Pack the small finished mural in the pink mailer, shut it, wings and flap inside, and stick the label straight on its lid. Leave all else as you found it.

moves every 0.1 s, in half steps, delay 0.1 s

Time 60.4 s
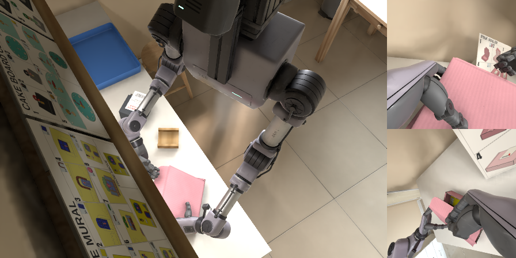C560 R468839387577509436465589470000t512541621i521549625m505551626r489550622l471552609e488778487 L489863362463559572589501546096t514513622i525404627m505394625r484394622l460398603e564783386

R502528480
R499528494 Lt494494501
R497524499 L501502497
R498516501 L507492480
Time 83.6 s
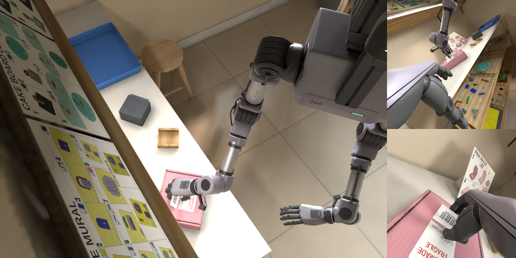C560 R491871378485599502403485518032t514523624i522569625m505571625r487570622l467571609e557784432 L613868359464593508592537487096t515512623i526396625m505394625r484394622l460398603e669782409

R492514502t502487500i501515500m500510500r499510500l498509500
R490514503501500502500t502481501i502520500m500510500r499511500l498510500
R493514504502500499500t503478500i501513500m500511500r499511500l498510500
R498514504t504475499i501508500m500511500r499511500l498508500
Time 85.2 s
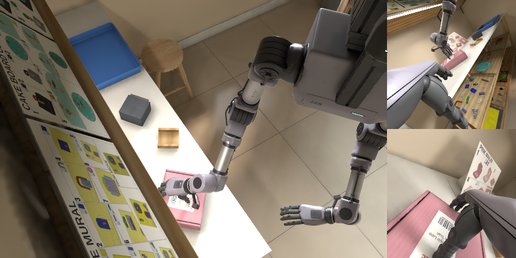C560 R487872378491600501402491518096t517482621i525596625m505597625r485597622l463592608e552784432 L614868359464593508592537487096t515512623i526396625m505394625r484394622l460398603e669782409

R490506506t499518502
R491506508t499517502
Rt500515501
R495510507503502505500t500512501
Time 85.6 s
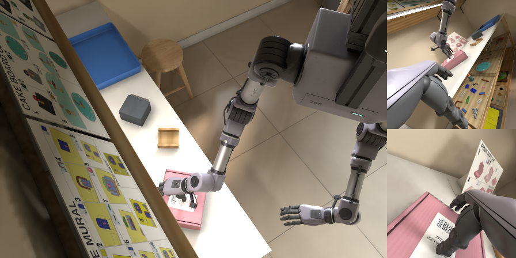C560 R485872378493600500402493518087t515495623i525596625m505597625r485597622l463592608e551783432 L613868359464593508592537487096t515512623i526396625m505394625r484394622l460398603e669782409

Rt500511501
hold
R497508506t500511501
R513494499496502493500
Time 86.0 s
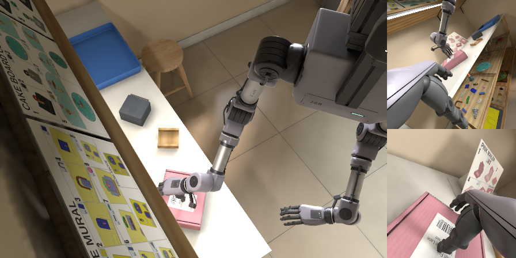C560 R485872378494600500402494518085t515496624i525596625m505597625r485597622l462592608e551783432 L613868359464593508592537487096t515512623i526396625m505394625r484394622l460398603e669782409

R539472484486506471500t500511502
R564462470481506463500t500499501
R579470465486504471500t500492500
R590488468493502483500t500492499
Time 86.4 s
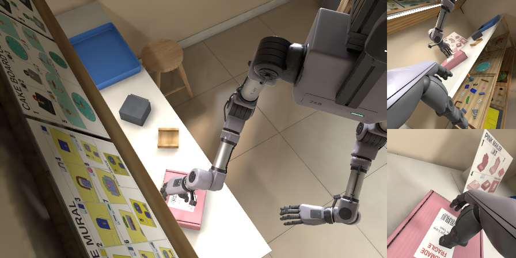C560 R493867375511599491403513521076t515506625i525596625m505597625r485597622l462592608e552783437 L613868359464593508592537487096t515512623i526396625m505394625r484394622l460398603e669782409

R595500468t501494499
R588506472
R569512479t500499500
R544516488
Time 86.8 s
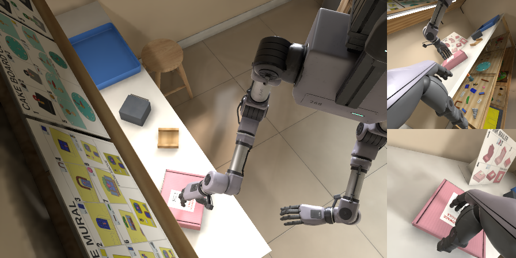C560 R513866368518598488405521522084t515497624i525596625m505597625r485597622l462592608e565784435 L614868359464593508592537487096t515512623i526396625m505394625r484394622l460398603e669782409

R520520495
R486518504
R450510510
R428506516
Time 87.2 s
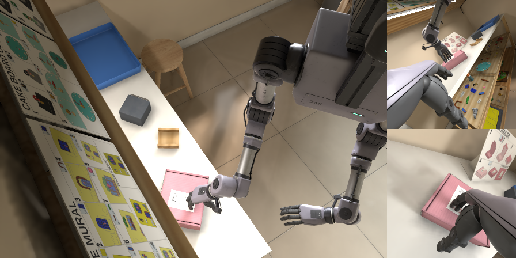C560 R518870367518598488404520521083t515497625i525596625m505594625r485597622l462592608e569784433 L614868359464593508592537487096t515512623i526396625m505394625r484394622l460398603e669782409

R423504519m500507501
R424506521m500508501
R424506521m500509501
R441496518m500512501
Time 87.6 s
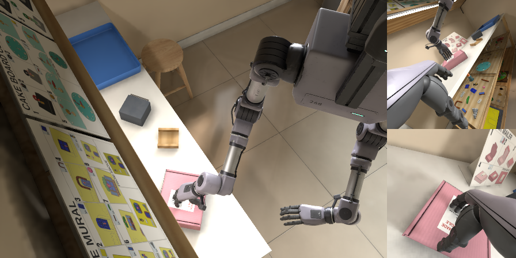C560 R502870370518598488404520521081t515497625i525596625m505590625r485597622l462592608e557784434 L613868359464593508592537487096t515512623i526396625m505394625r484394622l460398603e669782409

R471482514m500513500
R518480508m500510500
R561486502m500499500
R590496499497500499500m500495500
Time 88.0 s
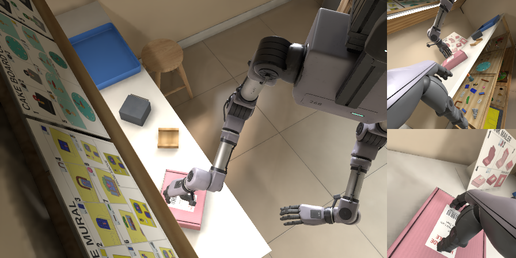C560 R496867373518598488404520521087t515497625i525596625m505603625r485597622l462593608e552783437 L613868359464593508592537487096t515512623i526396625m505394625r484394622l460398603e669782409

R596500498m500494500
R580504498
R562508499
R538514498
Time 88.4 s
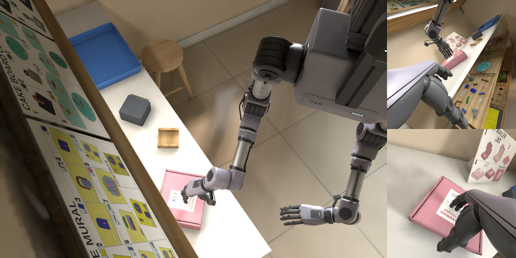C560 R515867372518597487405521521085t515497625i525596625m505597625r485597622l462593608e567783439 L614868359464593508592537487096t515512623i526396625m505394625r484394622l460398603e669782409

R518518499
R485516502
R450508510
R429506518
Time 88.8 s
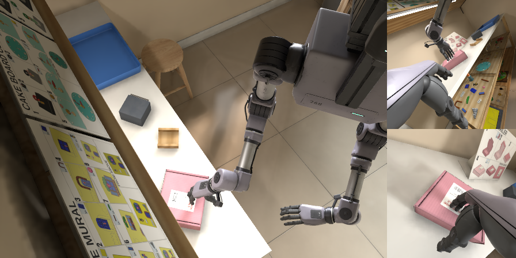C560 R519869372518597487404521521083t515497625i525596625m505594625r485597622l462593608e570783438 L614868359464593508592537487096t515512623i526396625m505394625r484394622l460398603e669782409

R422506520m500506500
R423506519m500508500
R425506518m500509501
R442506515m500510501
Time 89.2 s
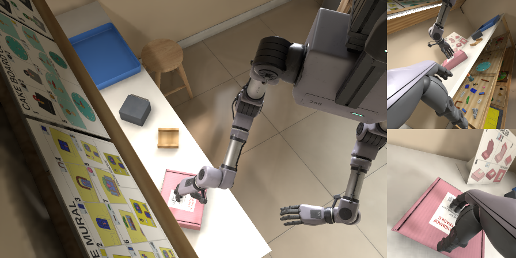C560 R503870375518597487404520521081t515497625i525596625m505591625r485596622l462593608e558783440 L613868359464593508592537487096t515512623i526396625m505394625r484394622l460398603e669782409

Rm500512501
R496506505m500512501
Rm500513500
R499506503m500513500
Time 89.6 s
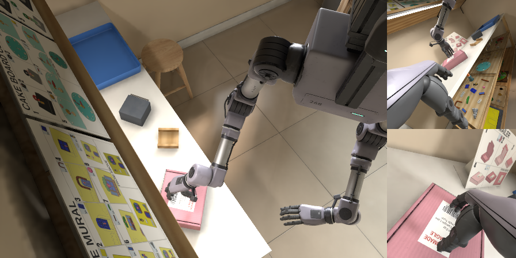C560 R496870377518598487404520521082t515497625i525596625m505593625r485597622l462593608e552782440 L613868359464593508592537487096t515512623i526396625m505394625r484394622l460398603e669782409

R504498502503500498500m500514500
R507484500509498495500m500514500
R537480497509498495500
R580486490m500495500
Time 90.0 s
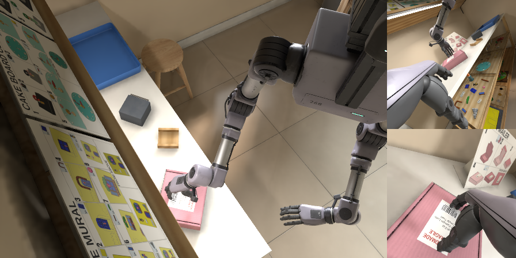C560 R497868378519598490404520521089t515497625i525596625m505605625r485597622l462593607e552782440 L614868359464593508592537487096t515512623i526396625m505394625r484394622l460398603e669782409

R606500492m500491500
R602506492m500491500
R570512494
R536522498
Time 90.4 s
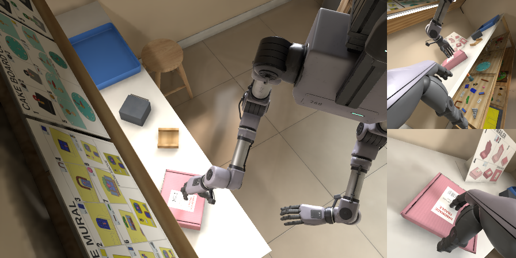C560 R516867376519598492405521521085t515497625i525596625m505599625r485597622l462593607e567783440 L614868359464593508592537487096t515512623i526396625m505394625r484394622l460398603e669782409

R493520504
R454508508
R432504514m500503501
R423506519i500502500m500504501
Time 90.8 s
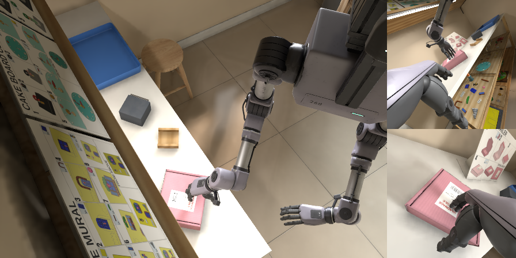C560 R516870376519598492404520521082t515497625i525595625m505593624r485597622l462593607e567783439 L614868359464593508592537487096t515512623i526396625m505394625r484394622l460398603e669782409

R426506520m500505501
R426506520i500503500m500507501
R444496514m500508501
R475480505m500510501
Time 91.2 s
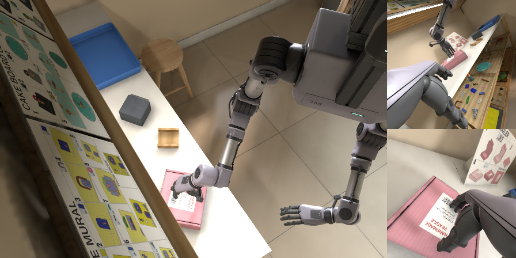C560 R500870380519598492404520521081t515497625i525595626m505591625r485597622l462594607e555782441 L613868359464593508592537487096t515512623i526396625m505394625r484394622l460398603e669782409

R515478486502498499500m500507500
R554488466504498500500m500499500
R575498454506500499500i500499500m500496500
R581500453505500497500
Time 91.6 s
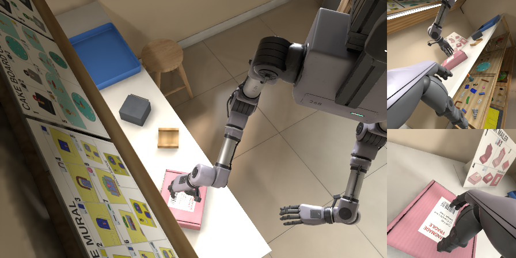C560 R502866377520598494404520521087t515497625i525597626m505601626r485597622l462594607e556783440 L613868359464593508592537487096t515512623i526396625m505394625r484394622l460398603e669782409

R567504461503498498500
R550510471504498500500
R531514482
R514518492
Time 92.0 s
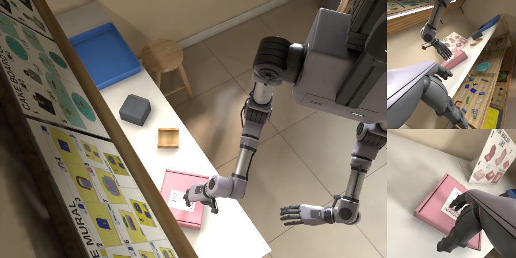C560 R517867369520598498404520521085t515497625i525596626m505597626r485597622l462594607e568784431 L614868359464593508592537487096t515512623i526396625m505394625r484394622l460398603e669782409

R486516504
R451508512
R431506517i500502500m500502500
R424506521m500504499
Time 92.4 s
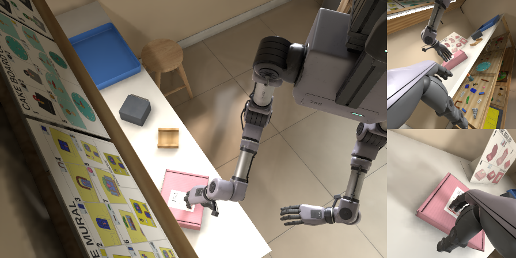C560 R514870368520598498404520521081t515497625i525593626m505594626r485597622l462594607e565784430 L614868359464593508592537487096t515512623i526396625m505394625r484394622l460398603e669782409

R424506521i500503499
R426506520i500504499m500505500
R445506516i501508498m500501500
R474506511i501509499
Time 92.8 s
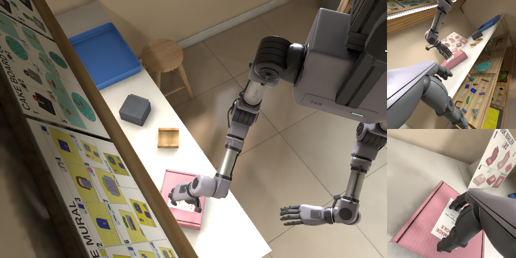C560 R498870372520598498404520521082t515497625i525591626m505597625r485597622l462594607e553784431 L613868359464593508592537487096t515512623i526396625m505394625r484394622l460398603e669782409

Ri501507499
hold
Ri501506499m500501501
R499488505500500496500
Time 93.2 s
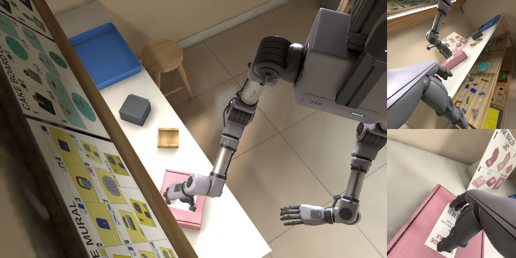C560 R495870373520598498404520521084t515497625i525596626m505597625r485597622l462594607e551784431 L613868359464593508592537487096t515512623i526396625m505394625r484394622l460398603e669782409

R496460509500500493500
R481434518495500484500i500498500
R462418529493498472500i500496501m500499500
R446412543490496462500
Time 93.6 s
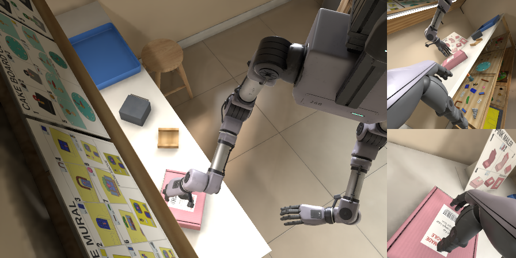C560 R494862375525597496406525521087t515497625i525601625m505598626r485597622l462594607e547782437 L614868359464593508592537487096t515512623i526396625m505394625r484394622l460398603e669782409

R442410548488494456500
R460432535491496464500i500499500
R481464516
hold
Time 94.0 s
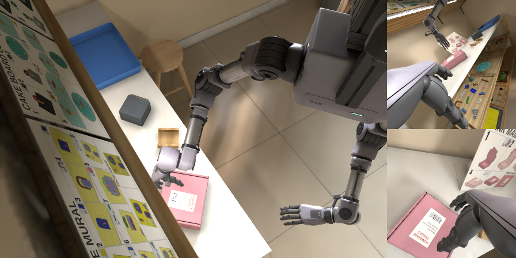C560 R485846383548588491414548516085t515497625i525597626m505597626r485597622l462594607e520767454 L613868359464593508592537487096t515512623i526396625m505394625r484394622l460398603e669782409

R503500501501498497500
hold
R498500501500500500500
hold
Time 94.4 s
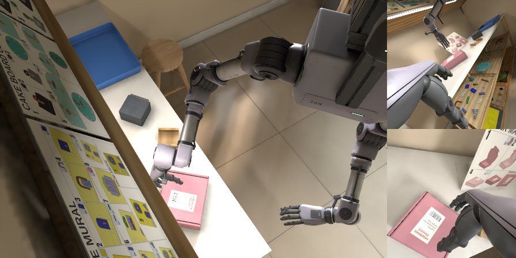C560 R484843383552585491417553515085t515497625i525597626m505597626r485597622l462594607e517765455 L613868359464593508592537487096t515512623i526396625m505394625r484394622l460398603e669782409

hold
hold
hold
hold
